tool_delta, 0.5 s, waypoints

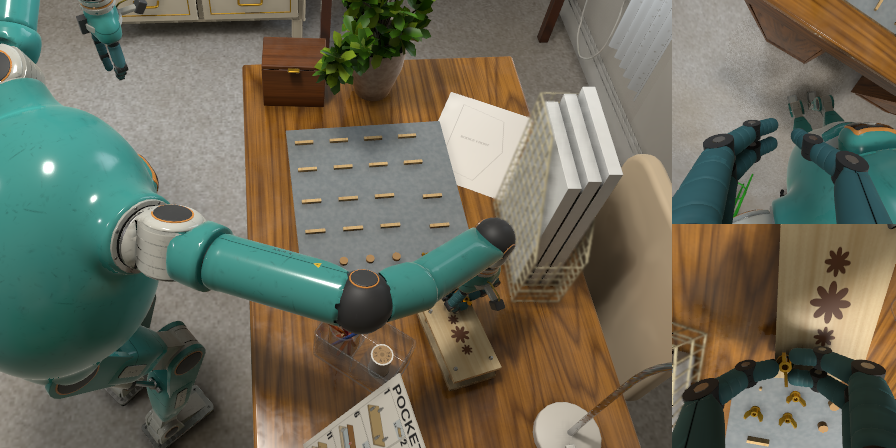R 318 1213 613, 1 100 0, -91 0 -42, 8, tips 0 -14 130, 12 13 131, -12 10 130. L -372 951 960, -1 100 0, 51 0 -86, 14, tips 0 16 146, 12 -14 147, -12 -14 147. Base. Camera 1271, 4 84 54, 100 -5 0

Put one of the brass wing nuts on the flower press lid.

R501501502500500595492t500503498i500495497m500499500 L500500500500500500501t500501500i500499500m500499500 B500500500
